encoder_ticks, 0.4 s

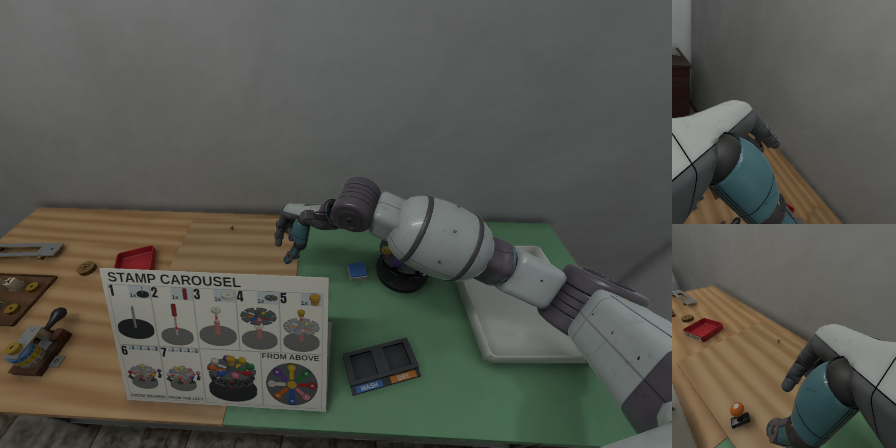R joints 60 41 -53 116 49 -58 54, 639 9 147, -13 48 -87, 96 28 1, 23, tips 22 28 153, 22 89 155, 8 54 92. L joints 29 61 42 127 70 -94 82, 537 504 559, 54 -55 -64, -69 -72 5, 83, tips 21 14 152, 22 -126 154, 8 -54 93. Torso joints 506. Base. Head -13 45. Camera 178 -18 678, 69 -16 -71, -22 -97 0
2727,2511,1447,3367,2608,1384,2661,23,22,28,153,22,89,155,8,54,92,2383,2747,2522,3498,2840,976,2978,83,21,14,152,22,-126,154,8,-54,93,506,0,0,2048,1901,2560

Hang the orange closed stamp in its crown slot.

2788,2419,1380,3245,2745,1393,2438,23,22,28,153,22,89,155,9,54,93,2384,2747,2523,3499,2841,976,2979,84,21,13,152,22,-130,153,8,-54,93,506,0,0,2048,1901,2560
